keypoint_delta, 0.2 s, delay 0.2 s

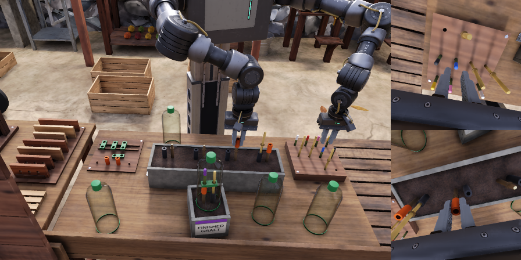R 164 714 811, -1 100 0, -100 -1 5, 16. L 537 776 896, 0 100 0, -100 0 5, 21. Base. Camera 1689, 1 63 77, 100 -2 0

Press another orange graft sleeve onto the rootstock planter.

R500513500485500500516500499 L500500500 B500500500
